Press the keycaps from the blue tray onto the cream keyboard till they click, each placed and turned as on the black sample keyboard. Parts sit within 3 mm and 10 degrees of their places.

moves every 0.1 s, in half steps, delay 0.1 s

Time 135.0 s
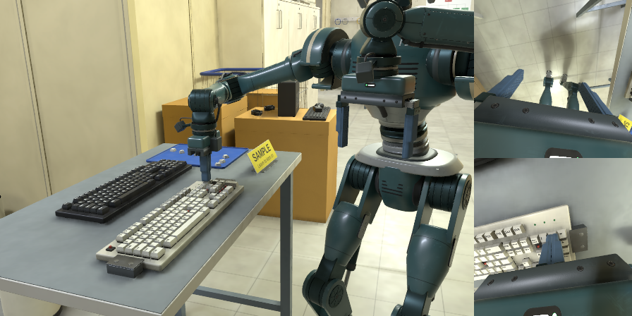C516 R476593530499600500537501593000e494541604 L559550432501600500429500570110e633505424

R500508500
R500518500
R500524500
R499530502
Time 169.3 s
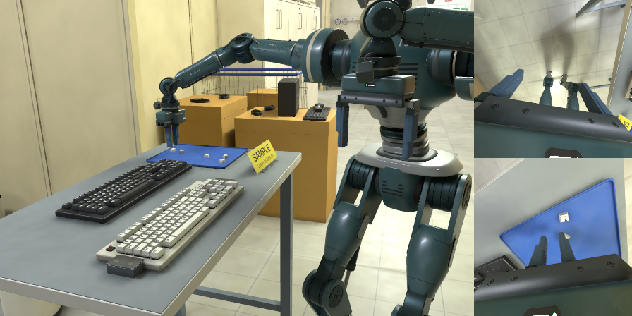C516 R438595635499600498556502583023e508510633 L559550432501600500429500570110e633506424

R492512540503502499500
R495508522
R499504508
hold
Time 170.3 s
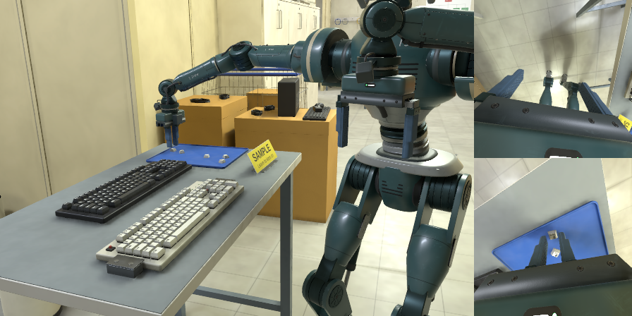C516 R437597643500600499557500582023e507516632 L559550432501600500429500570110e633506424

R500520500
R500514500
R500510500
hold
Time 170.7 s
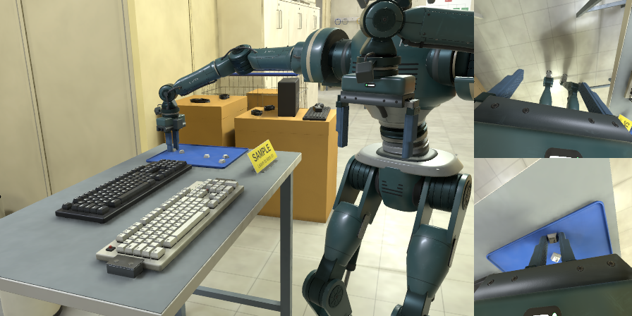C516 R437601642500600499557500582023e506519632 L559550432501600500429500570110e633506424

hold
hold
R500502500500500500491
hold
hold
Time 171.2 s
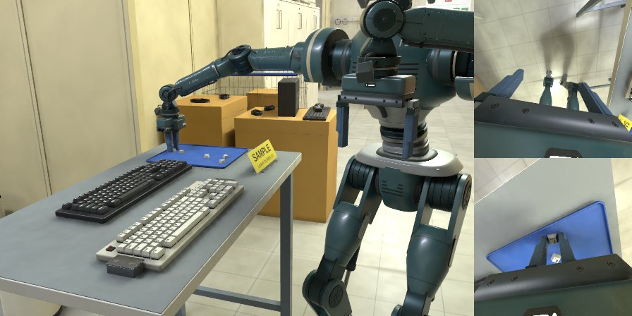C516 R437602642500600499557501582018e506519632 L559550431501600500429500570110e633506424

hold
hold
R500502500500500500496
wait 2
R500484500
R502468496500496500500
R506462479500480500500
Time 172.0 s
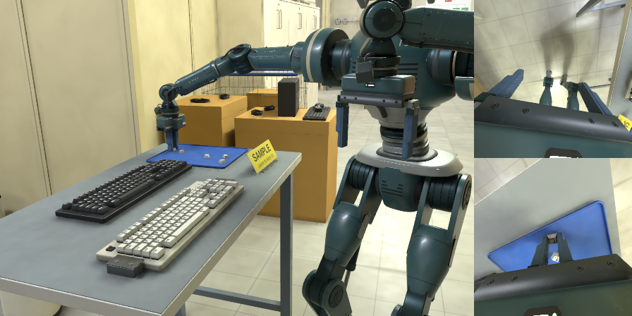C516 R437600642500600499557501582018e506519632 L559550432501600500429500570110e633506424

R514468456500462500500
R523472427500440500500
R530474406498424499500
R535478389498414499500e515462506
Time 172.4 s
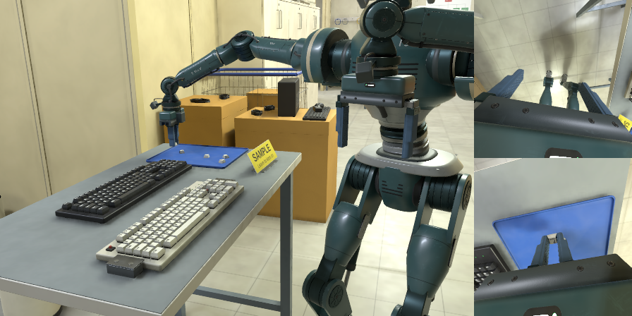C516 R442592628500600500519500598018e509505633 L559550432501600500429500570110e633506424

R535482383498410499500
R539484378498406499500
R539486378498404499500
R537490377500406500500
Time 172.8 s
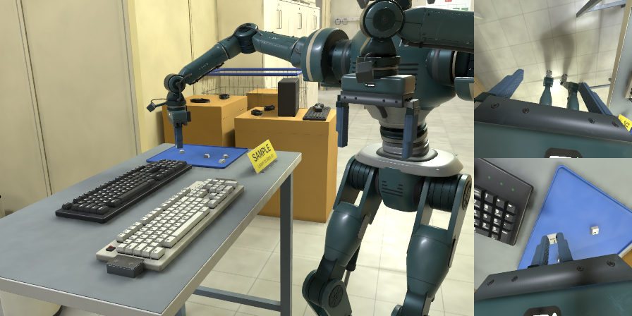C516 R450589603500600500453500588018e511501634 L559550432501600500429500570110e633506424

R538492375500406500500
R540494376498406499500
R539496378498406499500
R537500377498408499500
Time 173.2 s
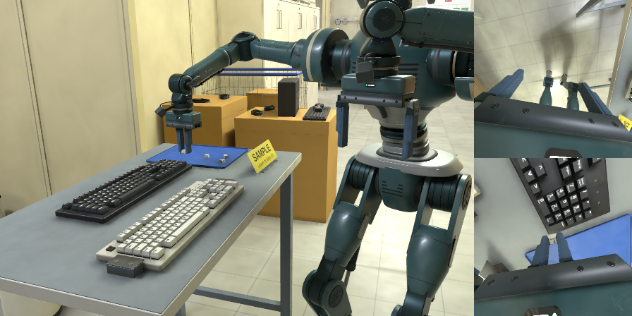C516 R457587581500600500411500546018e508508633 L559550431501600500429500570110e633506424

R537500377498406499500e471634456
R537502377500406500500e469624433
R539504378500406500500e469604416
R540506376500406500500
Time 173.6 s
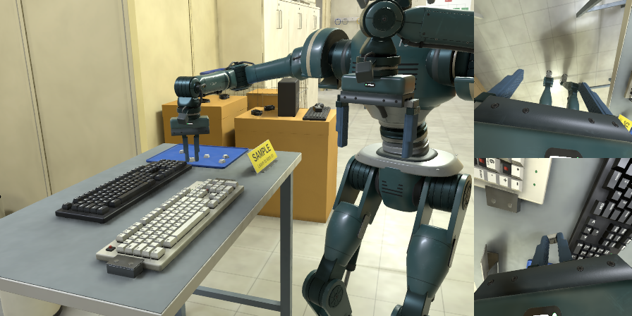C516 R465587556500600499402500479018e502533624 L559550432501600500429500570110e633506424

R539510378500406500500
R537512388500412500500
R535514400498422499500
R527516418498436499500
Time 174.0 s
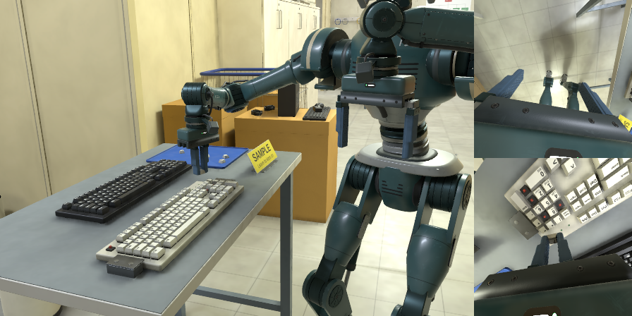C516 R474590529500600500440500420018e496550599 L559550431501600500429500570110e633505424

R518518440499452502500
R510514465499470502500
R508510481498482499500
R503506493
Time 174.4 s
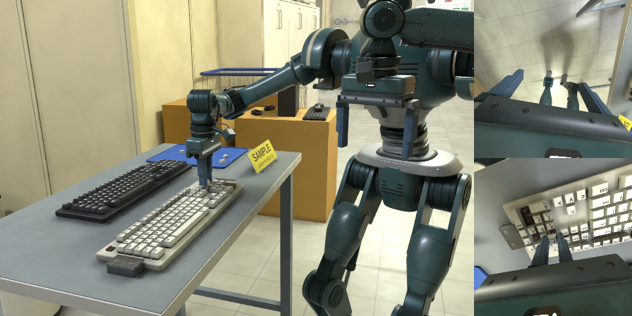C516 R477592520500600500462500408018e495552592 L559550431501600500429500570110e633505424

R501504498500498500500
hold
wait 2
R499502502
R500506504500502500500
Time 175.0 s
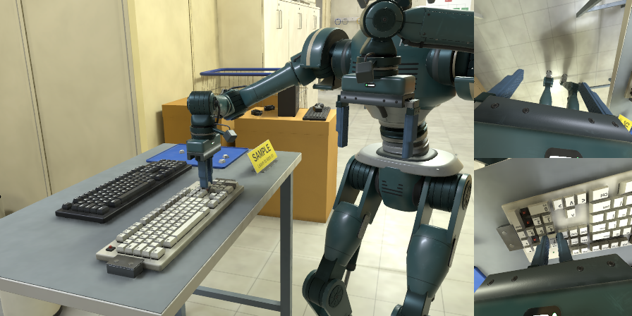C516 R477593519500600499464500407018e495552591 L559550432501600500429500570110e633506424

R501508503
R500506500
R500504500
hold
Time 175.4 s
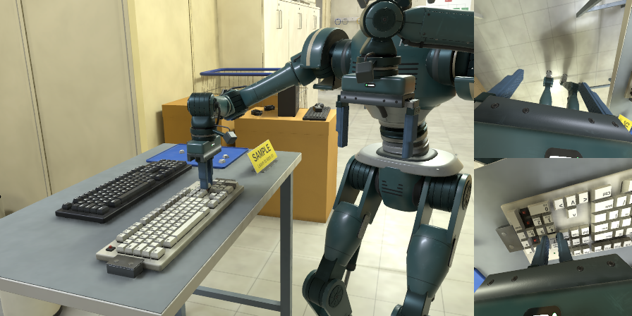C516 R477594520500600499463499407018e496552592 L559550431501600500429500570110e633505424

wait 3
R500502500500500500510
R500502500500500500504
hold
hold
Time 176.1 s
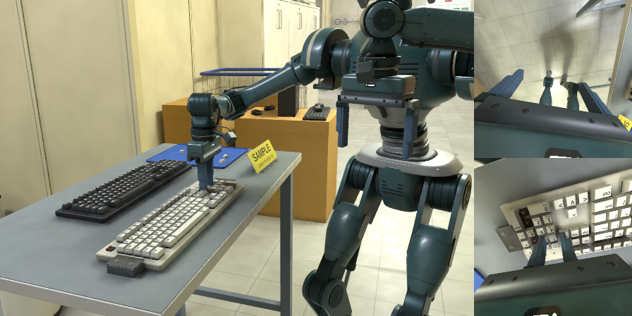C516 R477594520500600500463500407023e496552592 L559550432501600500429500570110e633506424

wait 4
R500496500
R501490498500500500478
hold
hold
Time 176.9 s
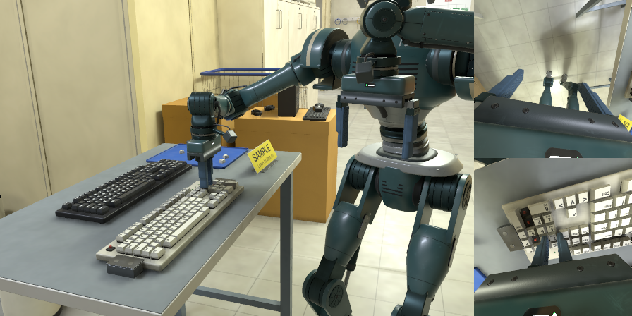C516 R477593520500600500463500407013e496552592 L559550432501600500429500570110e633506424

hold
hold
R500508500
R500518500
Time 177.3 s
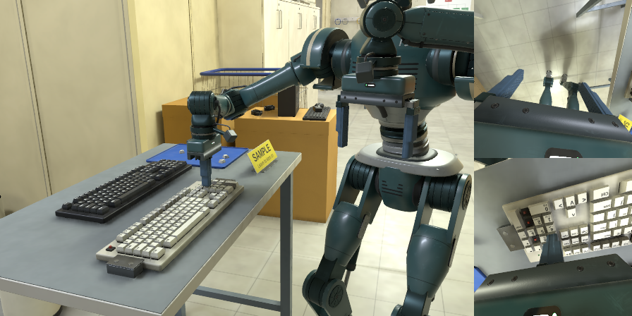C516 R477593520500600499463499407000e495552592 L559550432501600500429500570110e633505424

R500524500
R500528500
R500530500
hold
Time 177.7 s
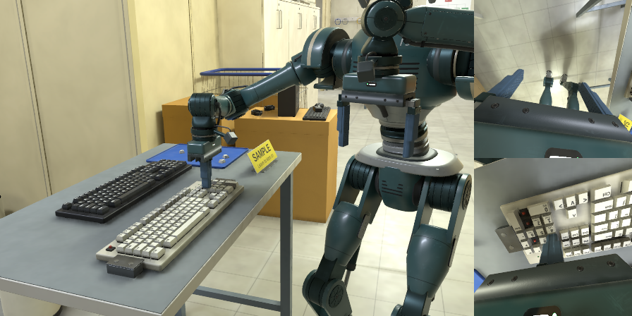C516 R477595520499600499463499407000e496552592 L560550432500600500429500570110e633505424

hold
R500504500
R498480504501500498523
R494472526500506500500
R488474551500512500500
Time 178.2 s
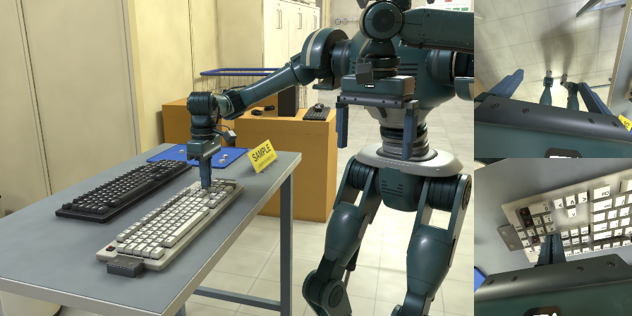C516 R477592521500600499461499408012e495551593 L559550431501600500428500570110e633506424

R479486582500518500500
R472492601498522499500
R467496618500526500500e522450604
R467498623501526498500e528440600
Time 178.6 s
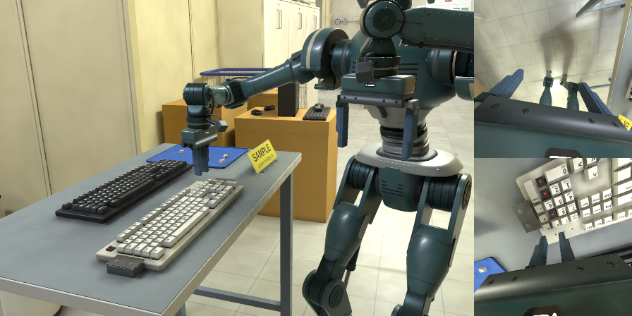C516 R471589542500600499448499415023e498543612 L559550432501600500429500570110e633506424

R468500625501528498500e532414597
R466500626500528500500
R465502628500528500500
R467504627500528500500
